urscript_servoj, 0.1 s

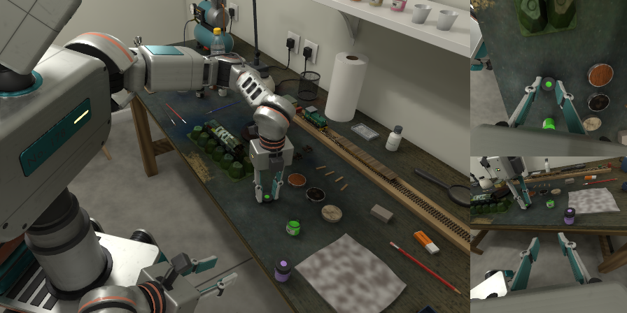R joints 40 46 -37 134 -138 67 -18, 514 -78 74, 40 75 -53, 88 -47 0, 47. L joints 87 40 -75 104 -141 122 140, 565 222 23, 0 0 -100, 87 49 0, 34. Torso joints 195. Camera 642 -445 706, -19 75 -64, 97 25 0
servoj([0.7015, 0.7973, -0.6536, 2.3335, -2.4033, 1.1730, -0.3199]) # right
rq_move(172) # right
servoj([1.5244, 0.7020, -1.3133, 1.8177, -2.4583, 2.1208, 2.4380]) # left
rq_move(195) # left
set_torso([0.195])

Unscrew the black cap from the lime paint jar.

servoj([0.7025, 0.7980, -0.6528, 2.3354, -2.4038, 1.1741, -0.3189]) # right
servoj([1.5203, 0.7028, -1.3135, 1.8196, -2.4598, 2.1170, 2.4406]) # left
rq_move(166) # left
